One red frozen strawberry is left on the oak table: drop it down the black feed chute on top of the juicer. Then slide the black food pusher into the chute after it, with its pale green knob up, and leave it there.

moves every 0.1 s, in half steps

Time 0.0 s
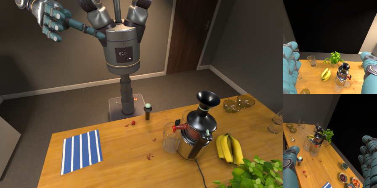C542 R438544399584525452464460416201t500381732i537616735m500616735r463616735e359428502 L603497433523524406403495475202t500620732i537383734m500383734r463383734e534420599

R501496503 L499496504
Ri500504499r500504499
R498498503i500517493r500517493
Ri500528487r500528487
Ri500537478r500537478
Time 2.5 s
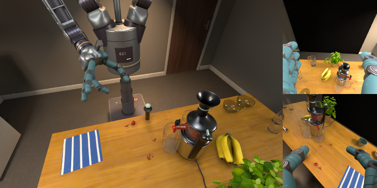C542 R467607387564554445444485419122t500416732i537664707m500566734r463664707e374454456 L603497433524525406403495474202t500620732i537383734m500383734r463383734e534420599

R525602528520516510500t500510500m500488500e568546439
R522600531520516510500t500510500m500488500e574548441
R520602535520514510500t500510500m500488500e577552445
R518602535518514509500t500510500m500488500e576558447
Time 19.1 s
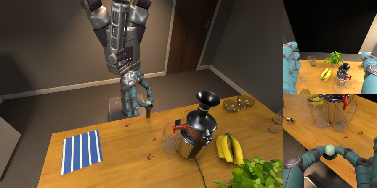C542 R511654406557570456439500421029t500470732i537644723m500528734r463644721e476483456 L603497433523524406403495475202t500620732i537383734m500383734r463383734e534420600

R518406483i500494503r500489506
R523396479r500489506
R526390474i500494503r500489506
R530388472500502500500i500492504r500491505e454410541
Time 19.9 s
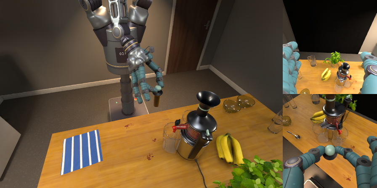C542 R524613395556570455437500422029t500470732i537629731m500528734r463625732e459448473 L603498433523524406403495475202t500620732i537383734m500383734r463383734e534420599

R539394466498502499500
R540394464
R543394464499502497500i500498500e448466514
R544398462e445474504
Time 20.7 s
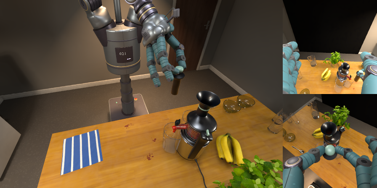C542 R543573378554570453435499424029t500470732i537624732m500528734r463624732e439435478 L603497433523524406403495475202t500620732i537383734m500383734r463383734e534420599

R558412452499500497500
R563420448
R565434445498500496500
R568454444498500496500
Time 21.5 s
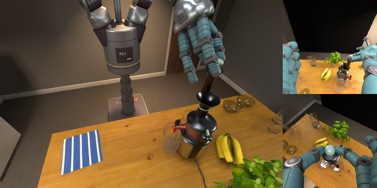C542 R569556358553571454434500425029t500470732i537624732m500528734r463624732e440449461 L603498433524525406403495474202t500620732i537383734m500383734r463383734e534420600

R518518488
R507508497
hold
hold
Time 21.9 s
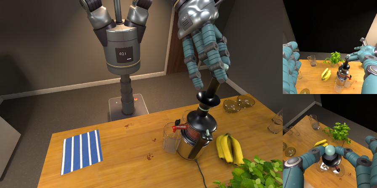C542 R572558356554569453434500425029t500470732i537624732m500528734r463624732e443451460 L603497433523524406403495475202t500620732i537383734m500383734r463383734e533420600

hold
hold
hold
R496494502
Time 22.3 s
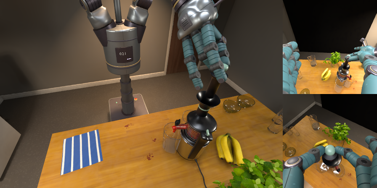C542 R572559356554569452434500425029t500470732i537624732m500528734r463624732e444451460 L603497433523525406403495475202t500620732i537383734m500383734r463383734e534420600

R495494504
hold
hold
hold
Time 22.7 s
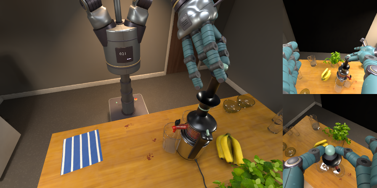C542 R572558356554569452434500425029t500470732i537624732m500528734r463624732e444451460 L603497433523524406403495475202t500620732i537383734m500383734r463383734e534420600

R497508501
R497522501
R497534501
R497538501500500500500
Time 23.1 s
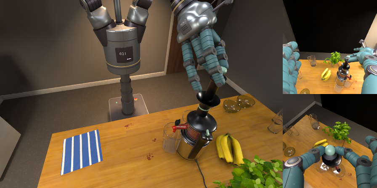C542 R572563356554569453434500425029t500470732i537624732m500528734r463624732e445453459 L603497433523525406403495475202t500620732i537383734m500383734r463383734e534420600

R496542502
R495546504
R495552504
R495554504
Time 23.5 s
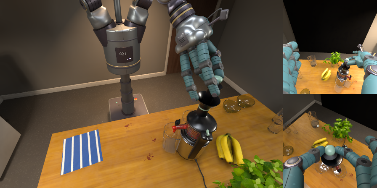C542 R572573356554569453434500425029t500470732i537624732m500528734r463624732e449456458 L603497433523525406403495475202t500620732i537383734m500383734r463383734e534420600

R496552502
R496548502500502500500
R496542502
R497538505
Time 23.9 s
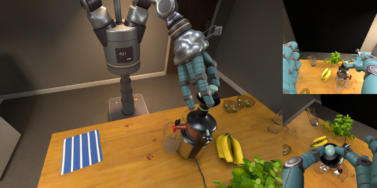C542 R572584356554569453434500425029t500470732i537624732m500528734r463624732e454460457 L603497433523525406403495475202t500620732i537383734m500383734r463383734e534420600

R495532504
R496524502
R496520502
R496514502
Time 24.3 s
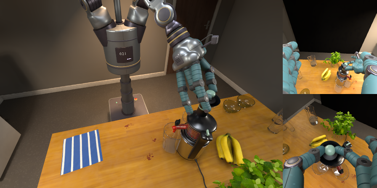C542 R572590356555569452434500425029t500470732i537625732m500528734r463624732e458462458 L603497433523525406403495475202t500620732i537383734m500383734r463383734e534420600

R495514504
hold
hold
hold
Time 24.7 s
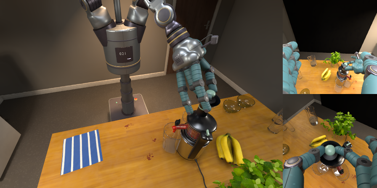C542 R572590356555569452434500425028t500470732i537625732m500527734r463624732e459463458 L603497434523524406403495475202t500620732i537383734m500383734r463383734e534420599

R494506501t500506498m500491497
R493498503t500499500m500499500
Rm500501500
Rt500498500m500501500
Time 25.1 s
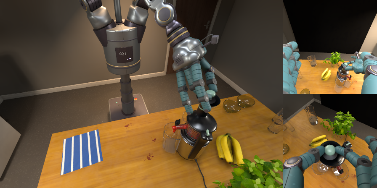C542 R572590356554569452434500425031t500469732i537625732m500529734r463624732e458462458 L603497433523525406403495475202t500620732i537383734m500383734r463383734e534420600

Rt500498500m500502500
Rt500497500m500502500
Rt500494500i500516492m500505500r500517491
Rt500495500i500522488m500504500r500522488
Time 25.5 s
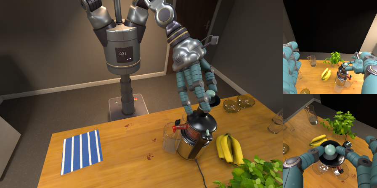C542 R572591356554569452434500425037t500466732i537627731m500532734r463627731e458462458 L603497433523524406403495475202t500620732i537383734m500383734r463383734e534420600

Ri500522487r500522487
R495492504t500497500i500521486m500502500r500521486
R493482507t500493500i500516488m500507500r500519486
R487470513t500488500i500513490m500512500r500515489
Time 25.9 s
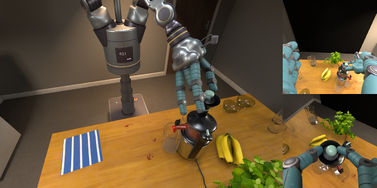C542 R572589356554569452434500425047t500461732i537655714m500536734r463656714e458461458 L603497433523525406403495475202t500620732i537383734m500383734r463383734e534420600

R479456517t500486500i500509493m500514500
R473448523r500503497
R471436526
R469430530r500504496
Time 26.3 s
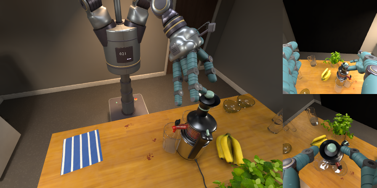C542 R567580360554569452433500425073t500448732i537664707m500550735r463661710e453453463 L603497433523524406403495475202t500620732i537383734m500383734r463383734e534420600

R465422532e447456518
R465420532e445456519
R468426531r500505495
R471434526
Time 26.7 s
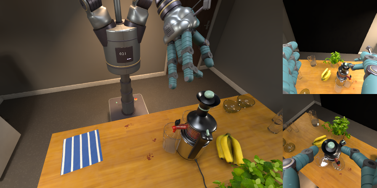C542 R561564365554569451433500425074t500447732i537664707m500550735r463661710e443442469 L603497433523524406403495475202t500620732i537383734m500383734r463383734e534420600

R476448522
R480458516r500506495
R488476511
Rr500504496
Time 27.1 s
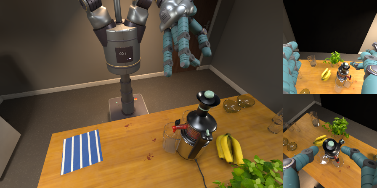C542 R557556369554569452433500425074t500447732i537664707m500550735r463664707e436438472 L603497433523525406403495475202t500620732i537383734m500383734r463383734e534420599

Rr500500499
Rr500499501
hold
hold
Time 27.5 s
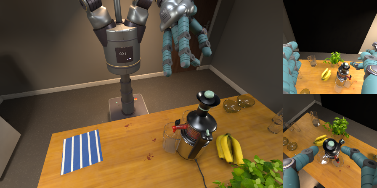C542 R557556369554569452434500425074t500447732i537664707m500550735r463665706e435438471 L603497433523525406403495475202t500620732i537383734m500383734r463383734e534420600

hold
hold
R496496502
hold
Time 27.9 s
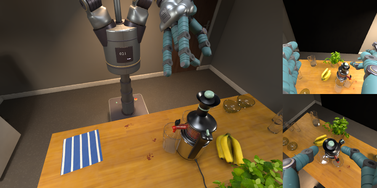C542 R557556369554569452434500425074t500447732i537664707m500550735r463664707e435438471 L603497433523524406403495475202t500620732i537383734m500383734r463383734e534420600

hold
hold
hold
hold
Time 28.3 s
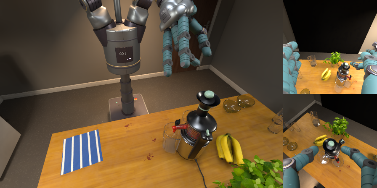C542 R557556369554569452434500425074t500447732i537664707m500550735r463664707e435438471 L603497433523525406403495475202t500620732i537383734m500383734r463383734e534420600

done
